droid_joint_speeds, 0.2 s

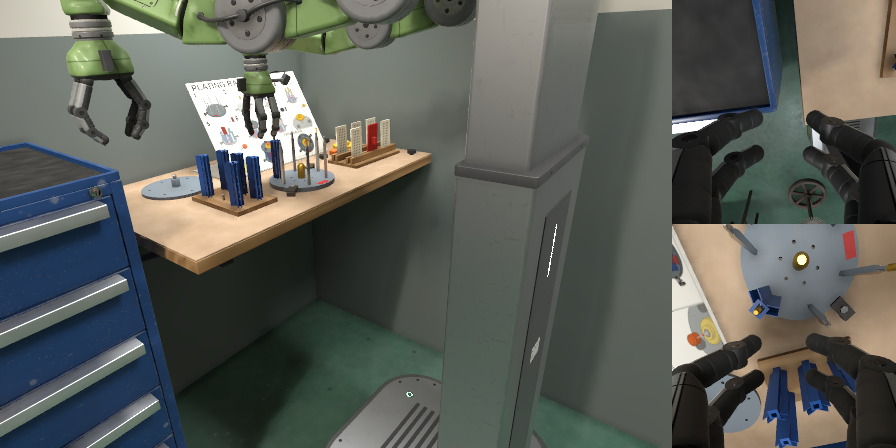R joints -15 10 55 34 138 122 -11, 570 -63 954, 1 0 -100, -96 28 -1, 38, tips 18 -27 146, 18 27 147, -18 27 146, -18 -27 147. L joints 22 -18 85 45 59 -147 118, 467 355 1036, 0 0 -100, -16 -99 0, 37, tips 18 27 147, 18 -26 146, -18 -26 146, -18 26 146. Torso joints 812. Base. Camera -315 698 1179, 59 -70 -40, -77 -63 -4

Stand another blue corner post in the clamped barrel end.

[-0.30, 0.12, -0.30, 0.28, -0.15, 0.22, 2.03, 0.70, 0.000, 0.000, 0.000, 0.000, 0.000, 0.000, 0.000, 0.000, 0.000, 0.000, 0.000, 0.000, 0.00, 0.00, 0.00, 0.00, 0.00, 0.00, 0.00, 0.71, 0.000, 0.000, 0.000, 0.000, 0.000, 0.000, 0.000, 0.000, 0.000, 0.000, 0.000, 0.000, 0.000, 0.000, 0.000, 0.00]
